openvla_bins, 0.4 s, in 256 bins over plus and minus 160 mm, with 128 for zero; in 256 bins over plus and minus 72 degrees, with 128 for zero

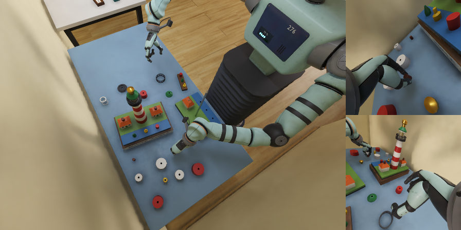R -86 -293 790, 28 63 73, -66 68 -32, 41, tips 12 3 98, 12 76 99, 5 36 62. L 16 171 759, -5 39 92, 76 -59 29, 2, tips 13 -28 104, 14 -49 106, 5 -37 55. Base. Camera 819, 5 -39 -92

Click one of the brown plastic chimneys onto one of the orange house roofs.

128 128 128 128 128 128 129 128 128 128 128 128 128 128 128 128 93 84 80 129 126 125 0 128 128 128 128 128 128 128 128 127 128 128 128
